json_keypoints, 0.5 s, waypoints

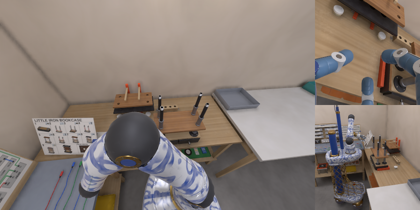R 321 340 1038, 88 -9 -47, -6 -100 7, 44, tips 0 -30 146, 26 15 147, -26 15 147. Base. Head -6 46. Camera 20 143 1607, 70 -7 -72, -10 -100 0
{"arm": {"points": [215.8, 351.1, 1094.3, 323.0, 372.1, 1035.4, 319.0, 308.6, 1040.0], "thumb": [0.0, -30.1, 146.4], "index": [25.7, 15.1, 146.9], "middle": [-25.7, 14.9, 146.6]}, "base": [0.0, 0.0, 0.000], "head": [-0.100, 0.797]}

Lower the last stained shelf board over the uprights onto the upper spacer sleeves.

{"arm": {"points": [308.3, 333.7, 1079.0, 417.8, 353.0, 1023.9, 426.2, 300.6, 1058.6], "thumb": [0.0, -29.5, 146.5], "index": [26.0, 15.4, 147.0], "middle": [-26.0, 15.2, 146.7]}}
